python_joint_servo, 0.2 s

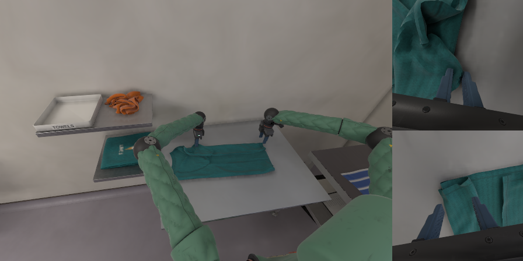R joints 102 41 -111 91 -81 77 136, 864 -237 91, 0 0 -100, -100 -2 0, 50. L joints 97 29 -114 71 106 -85 -50, 921 218 23, -21 10 -97, 98 4 -20, 18. Torso joints 611. Base. Camera 33 324 966, 73 -9 -67, -10 -99 2
right.servo_j([1.777, 0.715, -1.932, 1.589, -1.422, 1.341, 2.382])
right.gripper.move(0.050)
left.servo_j([1.686, 0.501, -1.994, 1.245, 1.842, -1.475, -0.867])
left.gripper.move(0.018)
torso.move(0.611)
base.move(0.000, 0.000, 0.000)

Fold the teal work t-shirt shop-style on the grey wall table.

left.servo_j([1.686, 0.505, -1.990, 1.247, 1.844, -1.471, -0.869])
left.gripper.move(0.012)
